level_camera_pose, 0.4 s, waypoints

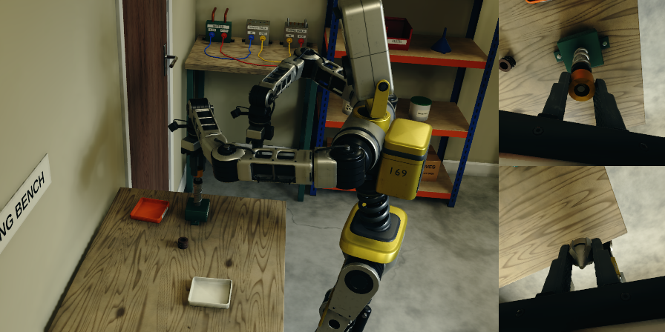R 72 872 1607, 0 100 0, 30 0 95, 25. L -110 908 1577, 0 100 0, 55 0 84, 29. Base. Camera 1927, 3 49 87, 100 -6 0
R518718652500600500530500595025 L472727644500600500555500584029 B500500500

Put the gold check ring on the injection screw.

R518718652500600500530500595000 L472731644500600500555500584019
